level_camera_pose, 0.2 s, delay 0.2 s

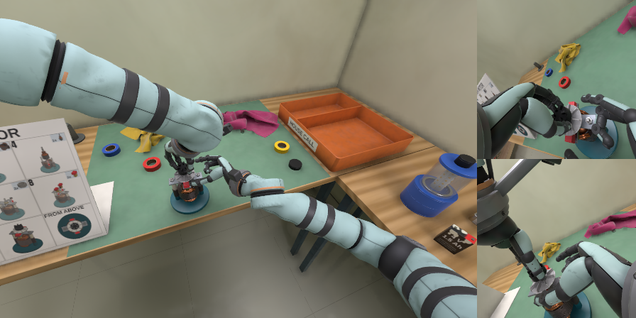R -104 385 360, -97 26 1, 1 0 100, 47, tips 13 -1 104, 13 79 105, 5 37 63. L -138 373 361, -1 100 2, 84 2 -55, 24, tips 13 -20 104, 20 -56 105, 5 -57 106. Base. Camera 508, 1 69 73, 100 -2 0
R474596340403526501501500600047t500500500i500500500m500500500 L466593340499600502584502445024t500500500i500500500m500500500 B500500500

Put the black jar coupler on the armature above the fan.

R469598340403526501501500600047i500501500 L466593340499600502584502445010t501491499i499504499m500505499
